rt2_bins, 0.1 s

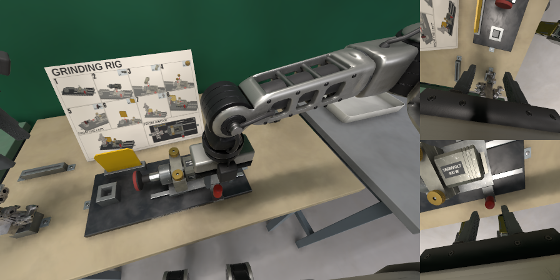R 297 -45 135, 0 0 -100, 17 -99 0, 44. L 328 323 262, 1 -1 -100, -99 -17 -1, 55. Base. Head -5 50. Camera 116 -7 496, 64 -6 -77, -9 -100 0

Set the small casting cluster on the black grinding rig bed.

0 128 128 128 128 128 128 153 122 143 129 128 128 128 129 128 128 128 128 128
